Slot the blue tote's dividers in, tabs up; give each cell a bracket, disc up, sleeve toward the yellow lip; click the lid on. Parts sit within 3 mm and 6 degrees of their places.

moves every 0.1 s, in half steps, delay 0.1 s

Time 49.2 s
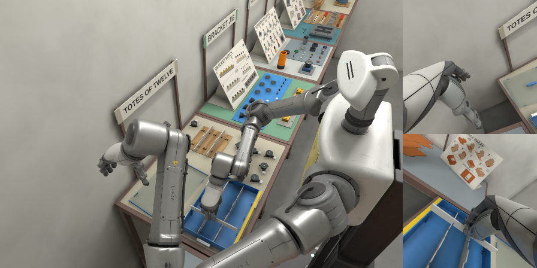C544 R505758398501600492450493414000t517542635i526557636m507557636r489545564e562709499 L444658377500600500591500459104t509510633i525388635m506387635r489387631e484657294

hold
R503498502
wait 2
R504500500499494502500
R507500500499492502500
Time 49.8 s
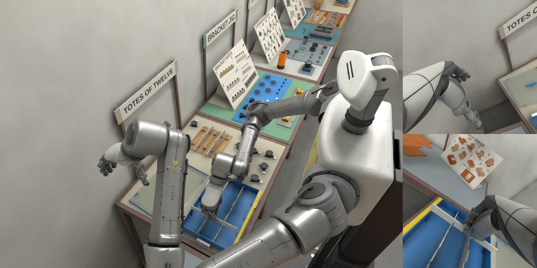C544 R506759398501600492451493413000t517542635i526557636m507557636r489545564e562708500 L444658377500600500591500459104t509510633i525388635m506387635r489387631e484657294

R505502499501494503500
R504506500
R502510501
R501510503
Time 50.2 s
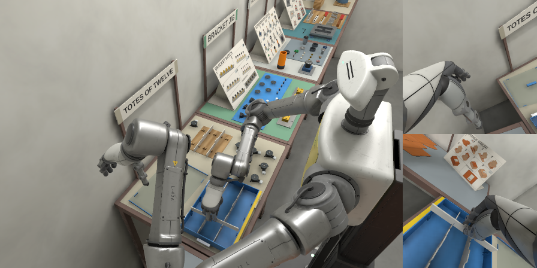C544 R506760398500600492454493412000t517542635i526557636m507557636r489545564e562708500 L444658377500600500591500459104t509510633i525388635m506387635r489387631e484657294

R501508503
R498506503
R499506502501500503500
R503506499
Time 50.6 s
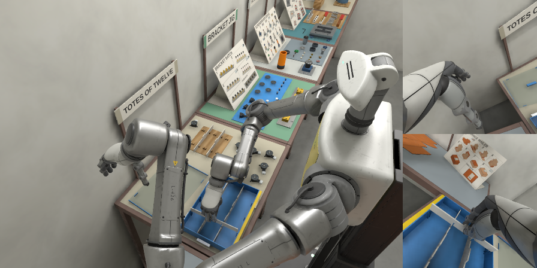C544 R505762398499600492454493412000t517542635i526557636m507557636r489545564e563709499 L444658377500600500591500459104t509510633i525388635m506387635r489387631e484657294

R505508499501500505500
R505508499501500505500
R504508500502500504500
R504506500
